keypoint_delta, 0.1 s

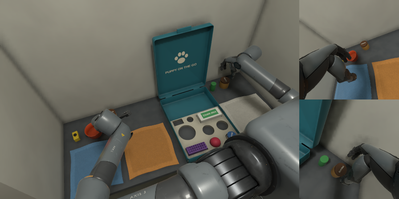R 398 807 862, 1 100 -1, -31 1 95, 73, tips 17 2 123, 28 92 125, 6 92 125, -13 40 67. L -256 732 454, -2 100 0, 68 1 -73, 51, tips 17 -13 123, 27 -81 125, 6 -81 124, -13 -40 66. Base. Camera 930, -7 76 64, 100 9 0

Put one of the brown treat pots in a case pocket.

R500516502502500496499500505t500500500i500501500m500500500r500500500 L500500500503500496497500503t500500500i500500500m500500500r500500500
